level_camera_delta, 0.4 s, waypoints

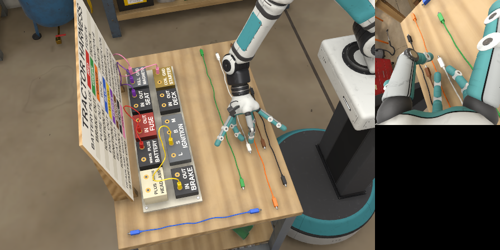R 150 1122 678, 16 71 -69, -16 70 69, 40, tips 0 -28 146, 112 -36 130, 16 23 147, -16 23 146, -113 -37 129. Base. Camera 1171, -4 84 55, 100 5 0

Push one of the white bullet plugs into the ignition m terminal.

R501505497500500500500t500500500i500500500m500500500r500500500l500500500 B500500500
